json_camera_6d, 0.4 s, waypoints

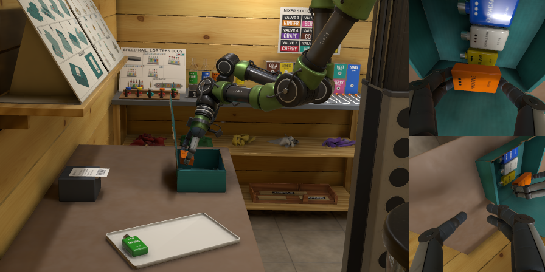R 10 -47 1964, -40 90 -16, -16 -24 -96, 35, tips 0 -27 146, 12 25 147, -12 25 147. L -60 68 1760, -38 88 29, 5 33 -94, 70, tips 0 42 145, 12 -45 146, -12 -45 147. Base. Camera 1422, 3 -96 -27
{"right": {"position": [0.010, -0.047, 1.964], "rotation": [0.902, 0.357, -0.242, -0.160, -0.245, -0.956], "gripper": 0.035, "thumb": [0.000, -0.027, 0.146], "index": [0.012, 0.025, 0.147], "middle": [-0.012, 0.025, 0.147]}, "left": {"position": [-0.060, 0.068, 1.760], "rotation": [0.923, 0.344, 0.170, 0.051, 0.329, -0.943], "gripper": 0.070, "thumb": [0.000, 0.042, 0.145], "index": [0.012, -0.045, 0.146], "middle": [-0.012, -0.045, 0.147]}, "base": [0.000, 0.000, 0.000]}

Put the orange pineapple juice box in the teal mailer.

{"right": {"position": [0.010, -0.047, 1.964], "rotation": [0.902, 0.358, -0.241, -0.159, -0.244, -0.957], "gripper": 0.035, "thumb": [0.000, -0.026, 0.146], "index": [0.012, 0.025, 0.147], "middle": [-0.012, 0.026, 0.147]}, "left": {"position": [-0.060, 0.108, 1.772], "rotation": [0.967, 0.232, 0.109, 0.042, 0.275, -0.961], "gripper": 0.055, "thumb": [0.000, 0.028, 0.143], "index": [0.012, -0.038, 0.146], "middle": [-0.012, -0.028, 0.145]}, "base": [0.000, 0.000, 0.000]}
